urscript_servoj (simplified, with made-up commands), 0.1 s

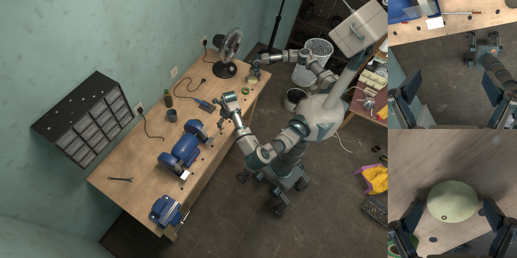R joints 90 30 -102 71 -88 77 -115, 594 -198 2, 0 -1 -100, -40 -92 1, 96. L joints 7 117 17 111 123 -99 27, 337 421 322, 0 0 -100, 0 -100 0, 96. Torso joints 366. Base. Camera -110 1017 1472, 40 -32 -86, -68 -74 -4
right: servoj([1.5650, 0.5205, -1.7855, 1.2429, -1.5381, 1.3456, -2.0093])
right: rq_move(0)
left: servoj([0.1187, 2.0379, 0.2923, 1.9375, 2.1478, -1.7229, 0.4643])
left: rq_move(0)
set_torso([0.366])
set_base([0.000, 0.000, 0.0000])

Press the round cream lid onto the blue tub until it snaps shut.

right: servoj([1.5651, 0.5195, -1.7858, 1.2391, -1.5364, 1.3476, -2.0126])
right: rq_move(78)
left: servoj([0.1152, 2.0402, 0.2940, 1.9366, 2.1490, -1.7212, 0.4644])
